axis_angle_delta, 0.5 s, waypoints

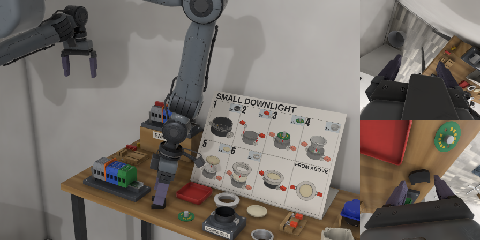R 62 -450 37, -6 24 -97, -97 -22 0, 70. L 460 -55 268, 0 0 -100, 0 -100 0, 94. Base. Camera -1054 -744 707, 91 19 -36, 20 -98 0

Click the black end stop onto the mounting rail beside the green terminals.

right position: 0.0 0.1 -2.1; rotation: -0.97 -0.06 -0.22 0.1; gripper: 3.0
left position: 0.0 0.1 0.0
base: 0.0 0.0 0.0
